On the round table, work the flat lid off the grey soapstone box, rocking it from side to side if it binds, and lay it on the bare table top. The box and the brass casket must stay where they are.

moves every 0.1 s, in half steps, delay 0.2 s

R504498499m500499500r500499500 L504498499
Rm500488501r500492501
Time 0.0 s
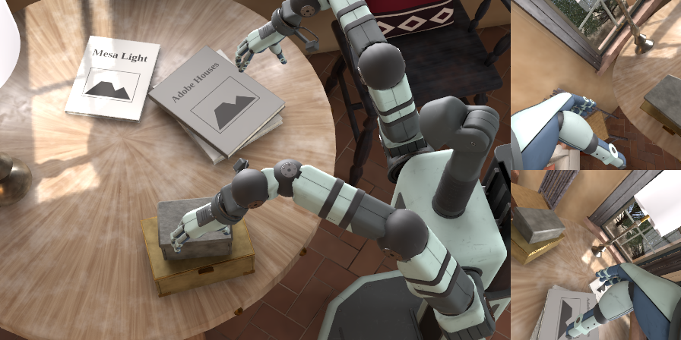C559 R504869544501600500402501481081t513490603i518589604m503590605r489590602e563815500 L474862432500600500598500518080t513510603i518411604m503411605r489410602e566824413

Rm500486501r499486503
Rm499488502r497486502 L503500497
R501498497m499486499r497485501
Rm500486498r499486500
Rm501486498r501486499
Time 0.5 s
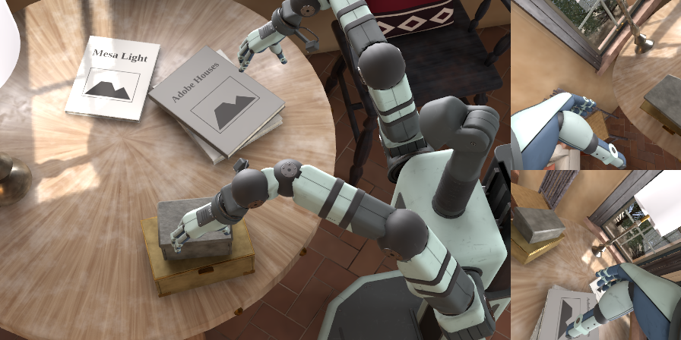C559 R504869544501600500402501481080t513490603i518589604m503576607r488576605e563815500 L474862432501600500598499518080t513510603i518411604m503411605r489410602e566824413

Rm501487497r502486498
Rm501487496r502487497
Rm501487495r501487496
Rm500488494r501487495
Rm500489494r501488495
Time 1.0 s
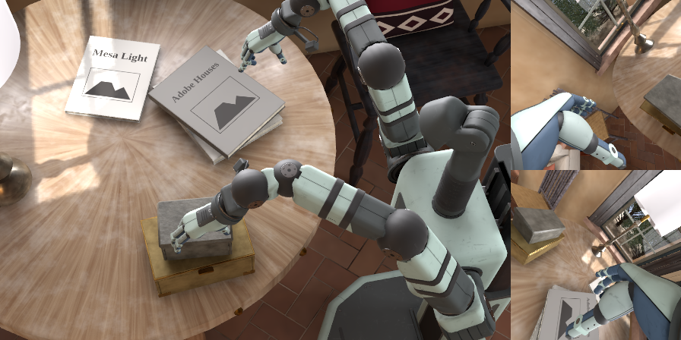C559 R504869544501600500402501481070t513489603i518589604m504554602r489555602e563815500 L474862432501600500598499518080t513510603i518411604m503411605r489410602e566824413

Rm500489493r502488494
Rm500490492r502489493
Rm500491492r502490492
Rm500491491r501490492
R505496496m500492491r501491491
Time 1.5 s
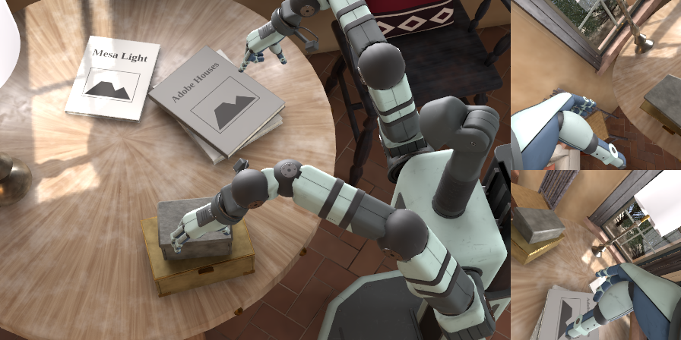C559 R504869544501600500402501481061t513489603i518589604m504537592r491536593e563815500 L474862432501600500598499518080t513510603i518411604m503411605r489410602e566824413

R507496495m501493491r501492491
Rm501494490r501492490
Rm500494490r501493490
Rm500496491r501495491
Rm500498493r501497493 Lm500508500r500505500
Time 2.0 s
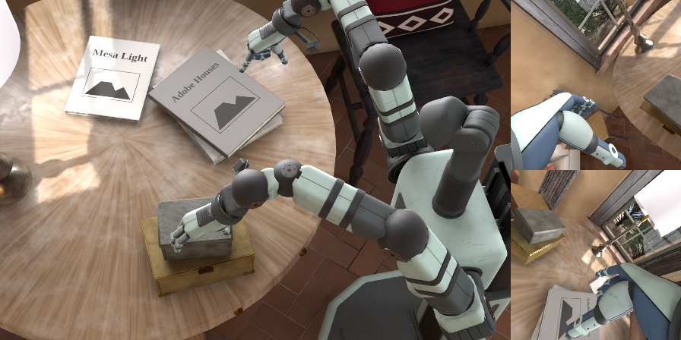C559 R505868544501600500402501481056t513489603i518589604m505526578r493523579e563815500 L474862432501600500598499518080t513510603i518411604m503411605r489410602e566824413

Rm500500495r500499495 Lm500514501r500513502
Rm500501496r500500495 Lm499514501r498514502
Rm500501496 Lm499512500r497514501
Rm500501496r500501496 Lm500514499r498514500
Rm500502496r500501496 Lm501514498r500514499
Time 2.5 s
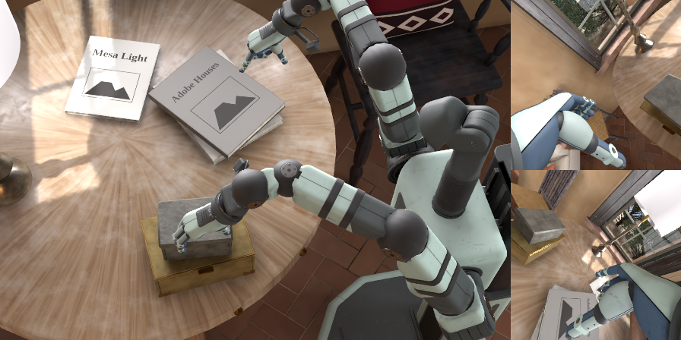C559 R505868544501600500402501481054t513489603i518589604m505524568r493519569e563815500 L474862432501600500598499518080t513510603i518411604m503424606r488422604e566824413

Rm500502497r500501496 Lm501513497r501514498
Rm500502497r500501496 Lm501513496r501513497
Rm500502497r500502497 Lm500513495r501513497
Rm500502497r500502497 Lm500512495r502512496
Rm500502497r500502497 Lm500511494r502512495
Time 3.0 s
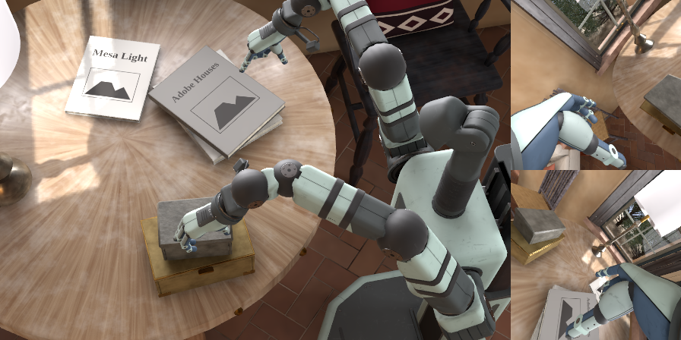C559 R505868544501600500402501481056t513489603i518589604m505527562r493521563e563815500 L474862432501600500598499518070t513511603i518411604m504444602r488443601e566824413

Rm500502497r500502496 Lm501511493r502512494
Rm500502497 Lm501510493r501511493
Rm500503497r499502497 Lm500510492r501510493
Rm500503497r499502497 Lm500509491r501510492
Rm500503497r499502497 L505498496m500508491r501509492
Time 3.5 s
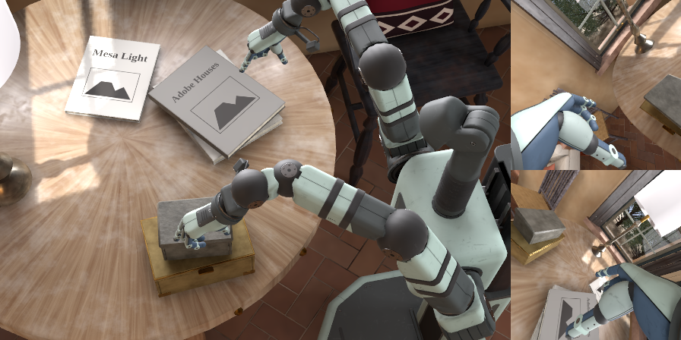C559 R505868544501600500402501481057t513489603i518589604m505530557r493524558e563815500 L474862432501600500598499518062t513511603i518411604m504461592r490462593e566824413

Rm500502498r500502497 Lm500507491r501508491
Rr500503497 Lm500506490r501508491
Rr500503497 L504498499m500506490r501507490
Lm500505490r501506490
Rr500503498 Lm500503492r501505491
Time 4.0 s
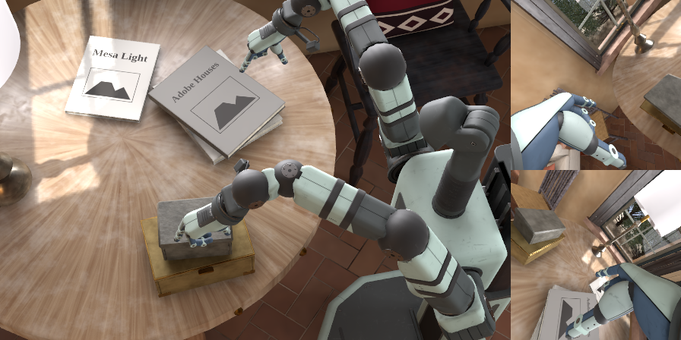C559 R505868544501600500402501481059t513489603i518589604m505533554r492528553e563815500 L474862432501600500598499518056t513511603i518411604m504473578r492475580e566824413

R497506491498500501500r500503498 L504506499503500501500m500501494r501503492
R485514476494502500500e503500501 L503518501507500502500m500499495r500501494
R470526457487504498500e497500499 L497532503513500502500m500499496r500500496
R458538441480504498500 L496548506520500503500m500498496r500499496
R448548431478504497500 L494558508523502505500m500498496r500499496
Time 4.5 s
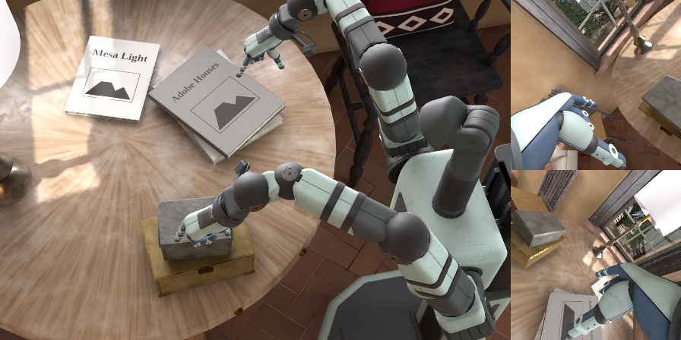C559 R502871541501600496402501482059t513489603i518589604m505533554r492532550e563815500 L474864432500600504598500518054t513511603i518411604m504476567r493480567e566824411

R447550427475506496500 L495560510525502504500r500499496
R447550427475506496500 L496560512525502504500m500498497r500498497
R448548429476504498500 L496560512525502504500m500498497r500498497
R448550429476504498500 L496560512525500504500m500498497r500498497
R447550427476506498500 L495560510525500504500m500498497r500498497
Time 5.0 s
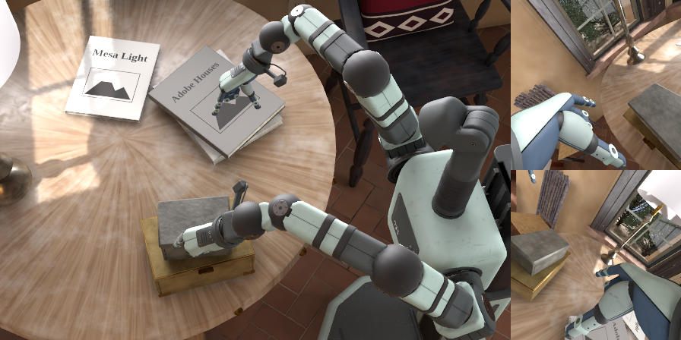C559 R488884521504597475401501486059t513489603i518589604m505533554r492532550e556818498 L472880436497597525599499516056t513511603i518411604m504473561r493478562e562825397

R447550427476506498500 L495562510525502504500m500498497r500498497
R446550426476506498500 L495562510525502504500m500497497r500498497
R450548429476506498500 L495560510525502504500m500497497r499498497
R452546434477506500500e451538498 L498556511523502505500m500497497r499498497
R459540444480504498500 L499548509520500503500m500497498r499498497
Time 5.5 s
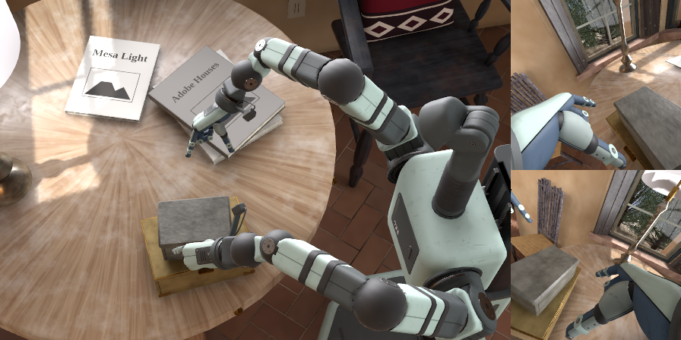C559 R472898501505588453400502491059t513489603i518589604m505533554r492532550e544824498 L470897440494588547599499516058t513511603i518411604m504469556r493475557e555833384

R470528457485502499500 L498534505513500502500r500498497
R485514476492502501500 L501520504509500501500r500497497
Lr500497497
Lr500497498
R504498499 Lr500497498
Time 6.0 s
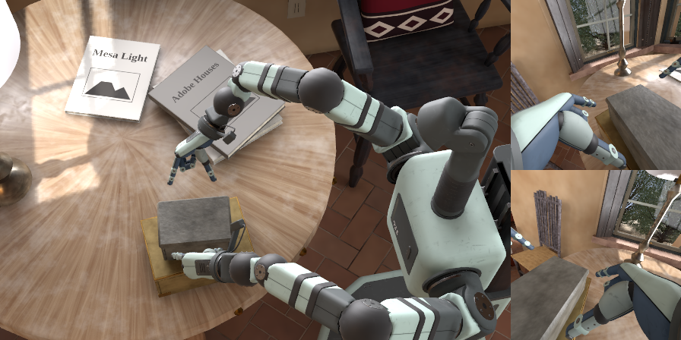C559 R463906490505581441400502494059t513489603i518589604m505533554r492532550e535831498 L469906443492581559599498515059t513511603i518411604m504466554r492472552e550841378

hold
hold
hold
R502498499 L500500500
hold
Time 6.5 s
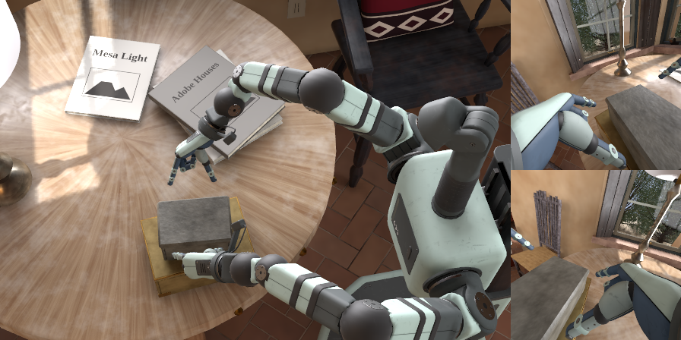C559 R464906490505581442400502494059t513489603i518589604m505533554r492532550e535831498 L469906443492581559599498515059t513511603i518411604m504466554r492468549e550841377

hold
R502500499 L500500500
R501510497501500497500 L496510508500502500500
R501522491 L493520517
R502530487 L494530519500502500500
R502532482 L498532518500502500500
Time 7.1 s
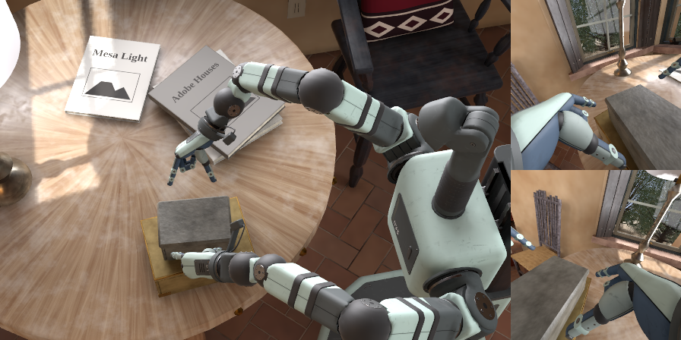C559 R463907490505581442400502494059t513489603i518589604m505533554r492532550e534832498 L468907444493581559599498515059t513511603i518411604m504466554r492468549e549842378

R504526482500502500500 L502526516
R507518483 L502516516
R507508483 L501508515
R504500482 L501502515
R504498482 L502498516
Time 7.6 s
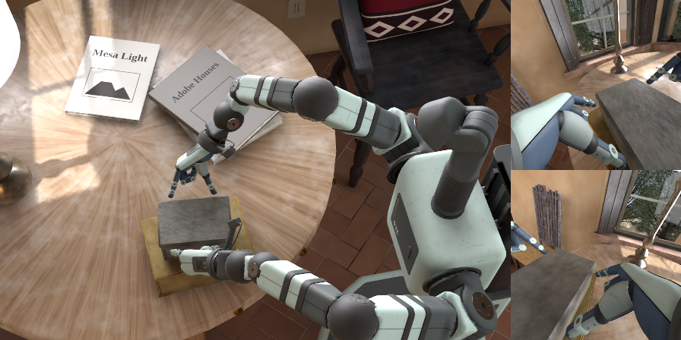C559 R464915485505581442400503495059t513489603i518589604m505533554r492532550e532835495 L466915449494581559599498513059t513511603i518411604m504466554r492468549e545846382

R504498482 L502496516
R504496482 L503496516
R505492485t505500501 L503492514t504499501
R504484486 L504484511
R504474488 L504472511t507500501
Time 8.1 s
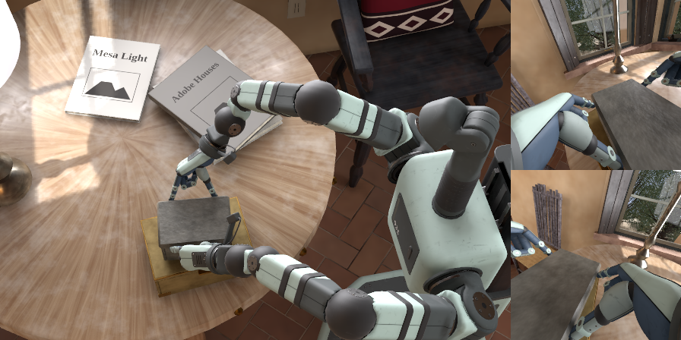C559 R464915483505582442400503496060t507489603i514589604m505533554r492532550e533834493 L466915451493581558599498514060t508511603i514411604m504466554r492468549e544846385

R507468489 L506464511
R507468489 L508466510
R506478487 L506476511
R504490488
hold
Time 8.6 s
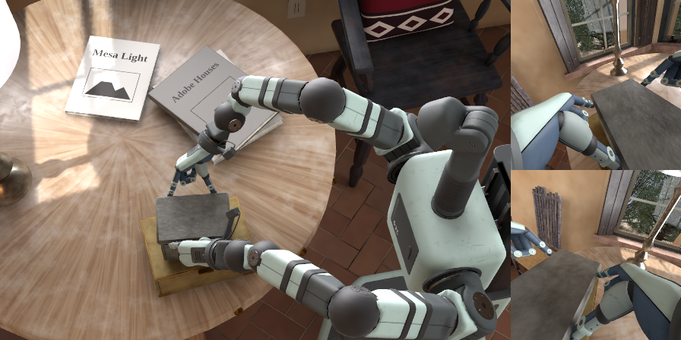C559 R464909483505582442400503496059t507490603i514590604m505533554r492532550e536831492 L466909452493581558599498514059t507510603i514410604m504466554r492468549e546843385

hold
Le494510500
Le488520489
Le483532481
Le482538479
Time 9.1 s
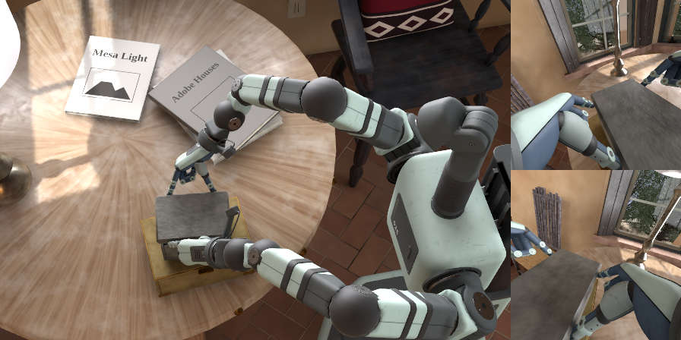C559 R464908483505582442400503496059t506490603i514590604m505533554r492532550e536831492 L466908452493581558599498514060t507510603i514410604m504466554r492468549e546843385

Le483542481
L506496511e481542483
R511496494 L512496515e485534488
R523496505498496501500 L524496526504500501500e492516496
R536496519498494501500 L541494539504498501500e498502505
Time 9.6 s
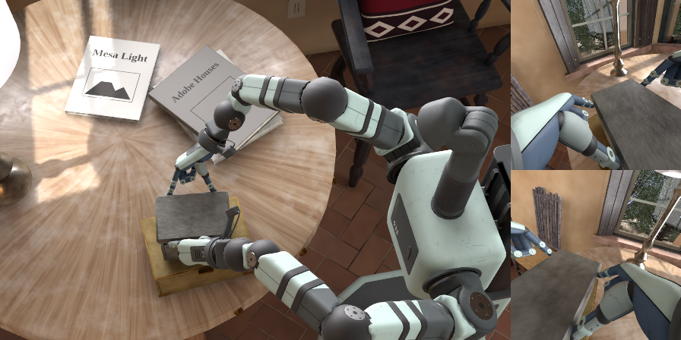C559 R464908483505582442400503496059t506490603i514590604m505533554r492532550e536831492 L466908451493581558599498514059t507510603i514410604m504466554r492468549e542852379

R552496535498492501500e505494520 L559492553505496502500e501492515
R565496545500492500500 L571494564507496502500
R571496551499490498500 L579496570507494502500
R572496553497490499500e517482555 L581494573505494502500
R572498555497490499500e526480567 L581494575504494501500
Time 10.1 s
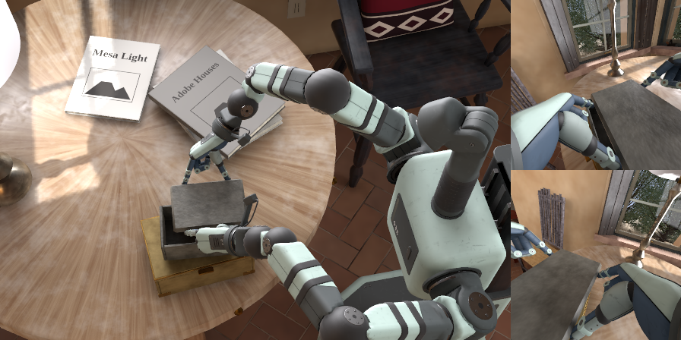C559 R474908492506582443400503493059t507490603i514590604m505533554r492532550e538829497 L477908460491579560598498518060t507510603i514410604m504466554r492468549e542852380

R574498555497490499500 L583496575506494500500
R575500552498490501500 L583498573507494502500
R575506550498490501500 L582504571505492502500
R572516549499490498500 L580514572505492502500
R568530548499490498500e509510561 L574530567507494502500e505508594
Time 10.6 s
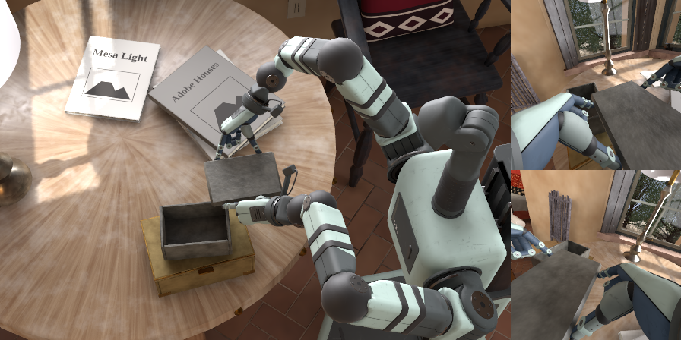C559 R492908509510582443401502486059t506490603i514590604m505533554r492532550e545824513 L497908478486577562597498525060t506510603i514410604m504466554r492468549e543846395

R559552541497492499500e504520573 L564550560507496502500e499528589
R545572527497492499500e486536569 L547572545507496502500e482560574
R527588510 L527586529507498502500e466592548
R511598494 L511596513507500502500e462602526
R504600488 L502600506e472592516
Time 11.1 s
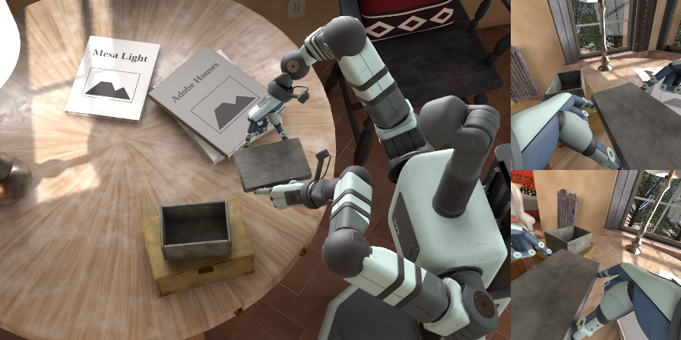C559 R508919523514581444402503479059t506490603i513590603m505533554r492532550e546828530 L515919493481575564595498530060t506510603i513410604m504466554r492468549e543850417

R504596486 L502596506505500502500e477594508
R504590486 L500588506e480600497
R502580487 L499578504e485594486
R498564484 L496566501503502501500e488576479
R498550484 L496550501e494552483
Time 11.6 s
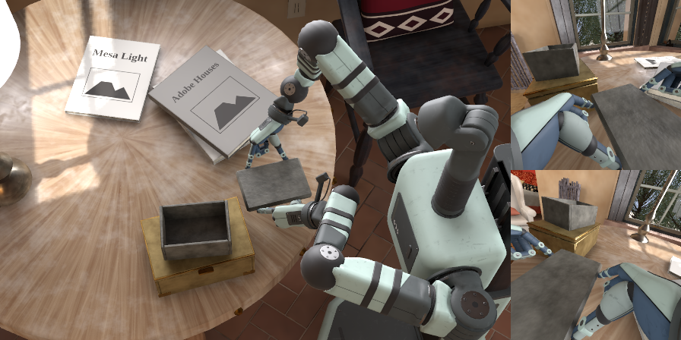C559 R508945524515581444402503479059t505490603i513591603m505533554r492532550e535846542 L515945493480573566595498531060t506510603i513410603m504466554r492468549e535876419

R501534485 L499534503e499534492
R502518489 L500518506e501522496
Le499512498
R504500488
hold
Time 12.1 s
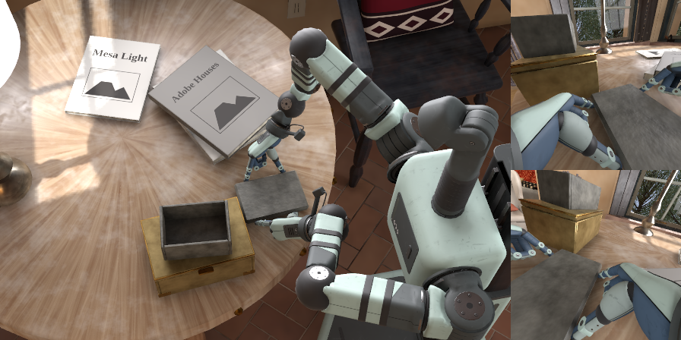C559 R507958523515581444402503479059t506490603i513590603m505533554r492532550e532857546 L514958492480572566595498531060t507511602i513410603m504466554r492468549e533889415

hold
R502500499 L506498498
R499498509 L509498488e495510485
R498494513 L509494482e498514477
R499484515 L508484480e498512475
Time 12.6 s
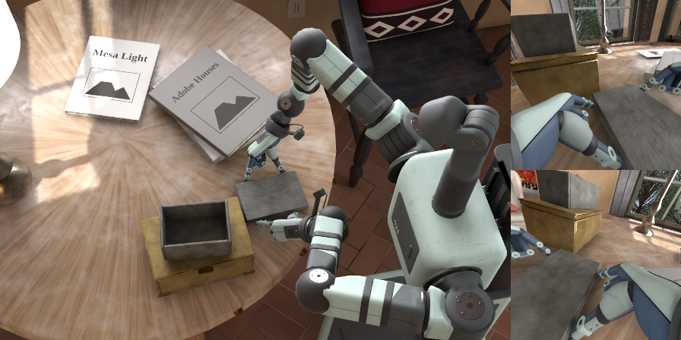C559 R506958523515581444402503478060t509489603i516589604m505533554r492532550e532858547 L514958492481572566595498530060t510511603i515410604m504466554r492468549e533890414

R497466516 L508468480
R496448518 L509450478
R497430520 L508430476e497446497
R497420522 L508418476e501404508
R497420522 L509418478e509388507
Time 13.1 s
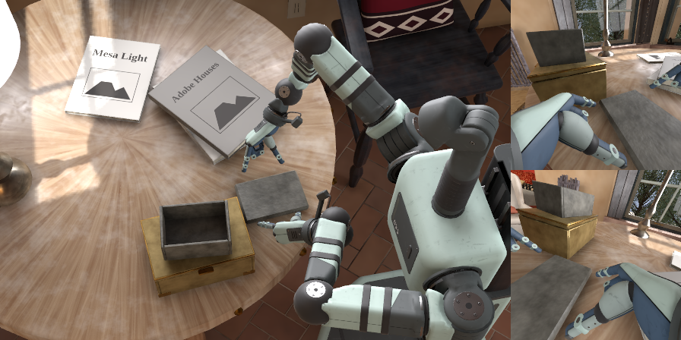C559 R505950528515581443402503478060t513489603i518589604m505533554r492532550e534853546 L516950486481572567595498530060t514511603i518411604m504466554r492468549e532891408

R498430518 L510430480500498500500e515398501
R498448511 L507448485e515428499
R500468506 L503468490e510460499
R501484502 L502486495e506480498
L501496497
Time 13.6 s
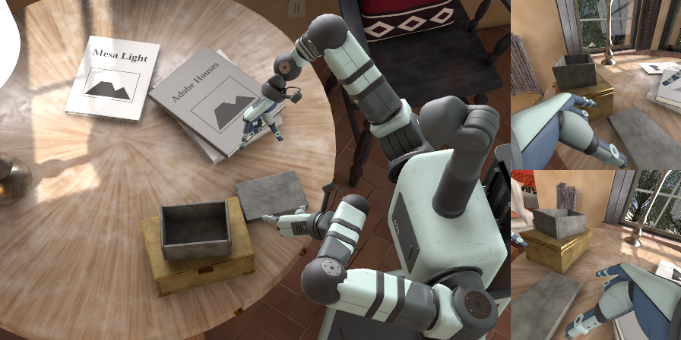C559 R504932533515581443402503478060t513489603i518589604m505533554r492532550e541841542 L518932482480572567595498531060t514511603i518411604m504466554r492468549e534867409

hold
hold
L504498499
hold
hold
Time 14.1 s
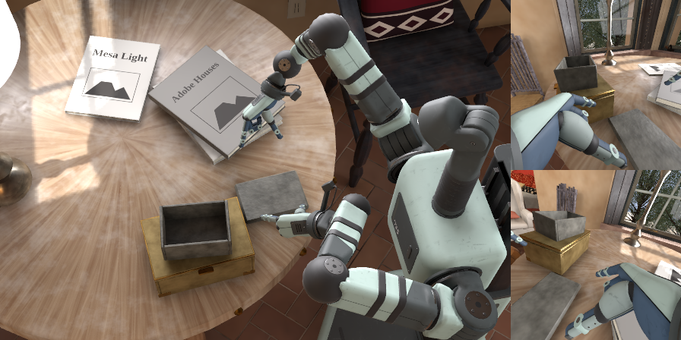C559 R504931534515581443403503478060t513489603i518589604m505533554r492532550e541840541 L517931481480572567595497531060t514511603i518411604m504466554r492468549e535864409

hold
hold
hold
hold
hold
